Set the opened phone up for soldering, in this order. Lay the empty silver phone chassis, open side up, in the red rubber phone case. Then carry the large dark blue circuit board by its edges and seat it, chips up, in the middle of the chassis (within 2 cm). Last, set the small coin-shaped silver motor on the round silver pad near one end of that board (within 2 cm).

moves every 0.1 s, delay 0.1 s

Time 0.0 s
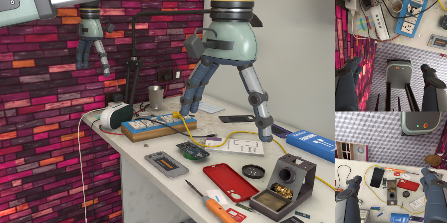C520 R523543366500600500432500573126t500425646i512574647m488574647e499487359 L443550492500600500568500427126t500575645i512426647m488426647e425492475

R500499500 L500499500
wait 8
R499500502500501500500t500501500i500499500m500499500
R496506510500504500500t500512500i500488500m500488500
R492513520501509500500
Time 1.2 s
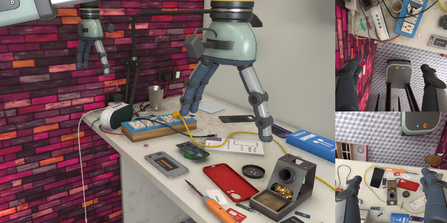C520 R523543366500600500432500574126t500425646i512573647m488573647e499487359 L443550492500600500568500427126t500575645i512426647m488426647e425492475

R488521531501515500500t500510499i500490499m500490499
R485526538502519500500t500507499i500490499m500490499
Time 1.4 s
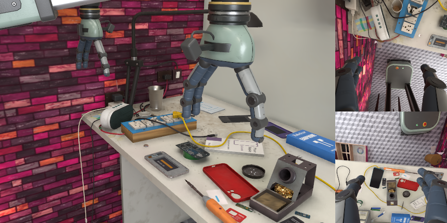C520 R522545368500600500435500576112t500435646i512564647m488564647e498488361 L443550492500600500568500427126t500575645i512426647m488426647e425492475

R484527541502522500500t500506500i500489500m500489500
R484527540502523500500t500506500i500488500m500488500
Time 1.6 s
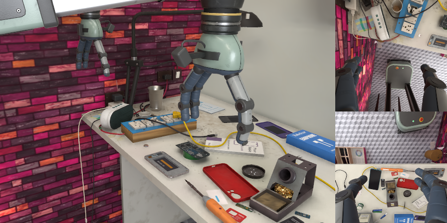C520 R520549374500600501443499582103t500439645i512559647m488559647e496492366 L443550492500600500568500427126t500575645i512426647m488426647e425492475

R486525537502524499500t500506500i500488498m500488498
R486525536502524499500t500507500i500488494m500488494
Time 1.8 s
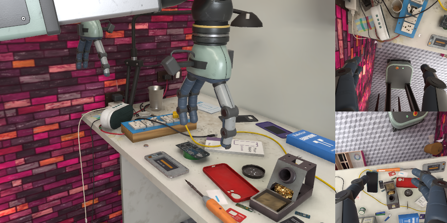C520 R517554381500600502454498589092t500443646i512551647m488551647e494495371 L443550492500600500568500427126t500575645i512426647m488426647e425492475

R487523534502524499500t500508500i500487488m500487488
R487523534503524500500t500509499i500487486m500487486
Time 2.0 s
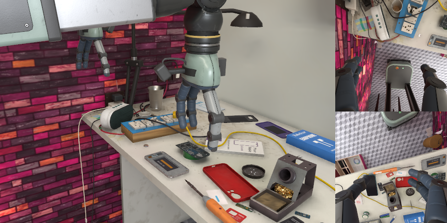C520 R515558387501600503467498594079t500447646i512543644m488543644e491499375 L443550492500600500568500427126t500575645i512426647m488426647e425492475

R488522532503524500500t500509495i500489490m500489490
R488522532503524500500t500509491i500490495m500490495
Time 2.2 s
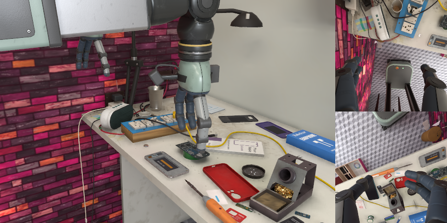C520 R513562393502600504480497598065t500452645i512534635m488534635e489502379 L443550492500600500568500427126t500575645i512426647m488426647e425492475

R488521532502524500500t500510489i500491499m500491499
R488521531502524500500t500512489i500493500m500493500
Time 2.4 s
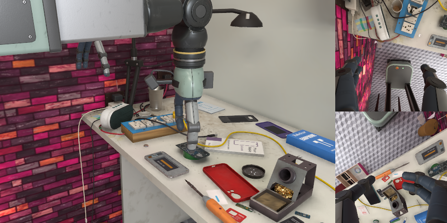C520 R511566398503600505494495600052t500458641i512528631m488528631e488505383 L443550492500600500568500427126t500575645i512426647m488426647e425492475

R488521531502524500500t500510492i500495500m500495500
R488521531503524499500t500508496i500495500m500495500
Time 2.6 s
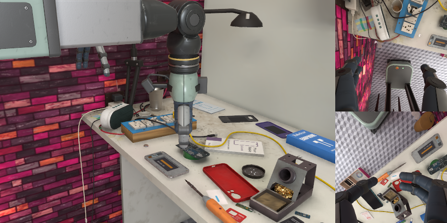C520 R509569403503600505507494600040t500466634i512523631m488523631e486508387 L443550492500600500568500427126t500575645i512426647m488426647e425492475

R488521532503524499500t500506499
R487521532502524499500t500505500
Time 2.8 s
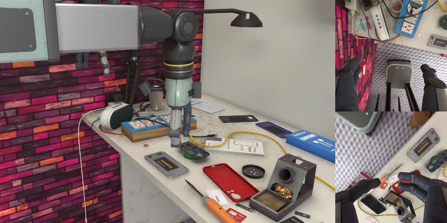C520 R507573408504600506521493598032t500471629i512520631m488520631e484511391 L443550492500600500568500427126t500575645i512426647m488426647e425492475

R487522532502524500500t500507500
R487522533502524500500
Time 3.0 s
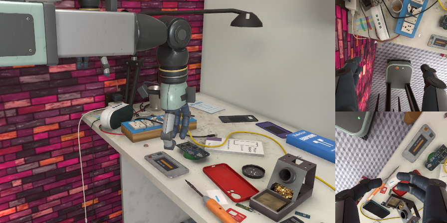C520 R505577414506600507534492594026t500475630i512518631m488518631e482514395 L443550492500600500568500427126t500575645i512426647m488426647e425492475

R487523534503523500500t500505500
R487523535503523500500t500501499i500497499m500497499
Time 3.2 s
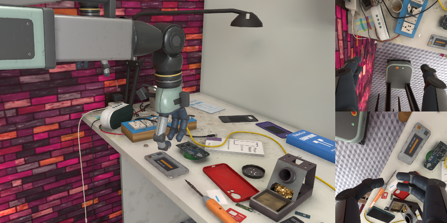C520 R503580419507600507546491588022t500479630i512518631m488518631e480517399 L443550492500600500568500427126t500575645i512426647m488426647e425492475

R486525537503524500500t500502500i500499500m500499500
R486528538502524500500t500501500
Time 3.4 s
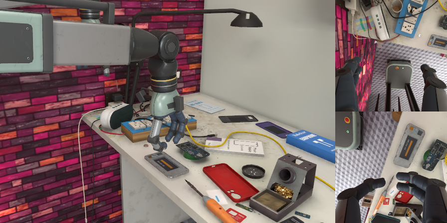C520 R501584425507599507558490581020t500481629i512517631m488517631e478521404 L443550492500600500568500427126t500575645i512426647m488426647e425492475

R485533538502523500500i500501500m500501500
R486536536502522499500
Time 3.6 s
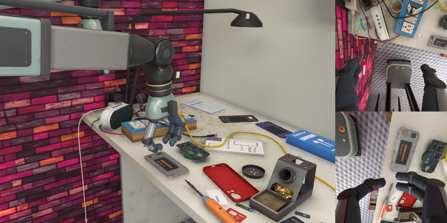C520 R499589431508599507568489572018t500481629i512517630m488517630e476524409 L443550492500600500568500427126t500575645i512426647m488426647e425492475

R489533529502517499500
R492527520501511500500
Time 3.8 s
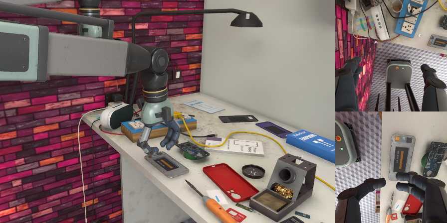C520 R497595437510599507577488563019t500481630i512517630m488517630e474530415 L443550492500600500568500427126t500575645i512426647m488426647e425492475

R495519512
R497512506
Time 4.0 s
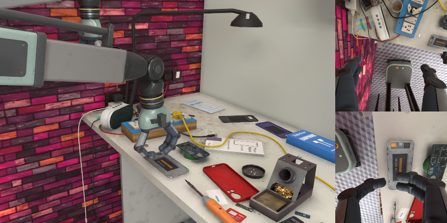C520 R495600441511599507582487556019t500481630i512517630m488517630e472534419 L443550492500600500568500427126t500575645i512426647m488426647e425492475

R499506503
hold
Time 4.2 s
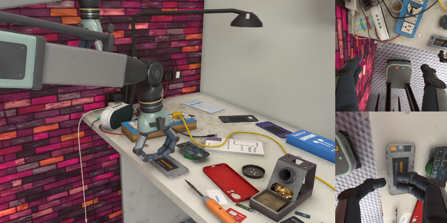C520 R495602443510599507583488555019t500481630i512517630m488517630e472536420 L443550492500600500568500427126t500575645i512426647m488426647e425492475

R500500500
hold
